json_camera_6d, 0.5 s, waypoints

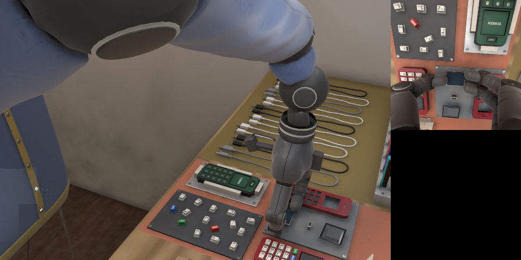R 165 159 826, -2 86 52, 43 -46 78, 32, tips 0 -28 160, 15 26 161, -15 26 161. Camera 573, 1 -86 -52
{"arm": {"position": [0.165, 0.159, 0.826], "rotation": [-0.900, -0.238, 0.364, 0.435, -0.458, 0.776], "gripper": 0.032, "thumb": [0.000, -0.028, 0.160], "index": [0.015, 0.026, 0.161], "middle": [-0.015, 0.026, 0.161]}}

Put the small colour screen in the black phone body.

{"arm": {"position": [0.165, 0.153, 0.823], "rotation": [-0.901, -0.238, 0.364, 0.434, -0.457, 0.776], "gripper": 0.028, "thumb": [0.000, -0.028, 0.158], "index": [0.015, 0.024, 0.160], "middle": [-0.015, 0.024, 0.160]}}
